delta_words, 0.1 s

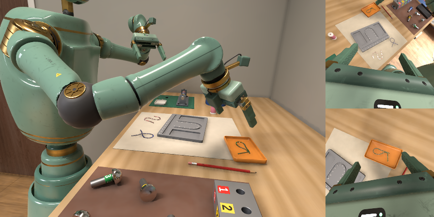R 210 186 554, 54 79 29, 48 0 -88, 110. L -46 48 905, 35 68 -64, -86 -3 -51, 110. Camera 309, 1 29 96, 100 -2 0

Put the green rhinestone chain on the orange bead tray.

R left 33 up 25 away 2 tipaway 0 L right 0 tipaway 0
